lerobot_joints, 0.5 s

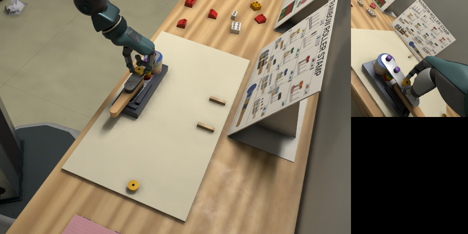R joints 21 70 127 -54 0, 417 -121 106, 0 0 -100, 93 -36 0, 11, tips 12 28 125, 17 64 125, 7 44 70. Torso joints 858. Base. Camera 289 -805 763, 22 59 -78, 97 -24 10
{"j1.pos": 21.0, "j2.pos": 69.6, "j3.pos": 127.2, "j4.pos": -53.6, "j5.pos": 0.0, "grip.pos": 12, "thumb_x.pos": 11.8, "thumb_y.pos": 27.8, "thumb_z.pos": 124.6, "index_x.pos": 16.8, "index_y.pos": 64.0, "index_z.pos": 125.0, "middle_x.pos": 6.5, "middle_y.pos": 44.3, "middle_z.pos": 70.0, "t1.pos": 858.1, "forward.pos": 0.0, "left.pos": 0.0, "turn_left.pos": 0.0}

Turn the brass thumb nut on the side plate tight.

{"j1.pos": 21.1, "j2.pos": 69.6, "j3.pos": 127.2, "j4.pos": -53.6, "j5.pos": 0.0, "grip.pos": 18, "thumb_x.pos": 11.6, "thumb_y.pos": 24.2, "thumb_z.pos": 124.7, "index_x.pos": 19.1, "index_y.pos": 69.1, "index_z.pos": 125.1, "middle_x.pos": 6.5, "middle_y.pos": 44.3, "middle_z.pos": 69.2, "t1.pos": 858.1, "forward.pos": 0.2, "left.pos": 0.0, "turn_left.pos": 0.0}
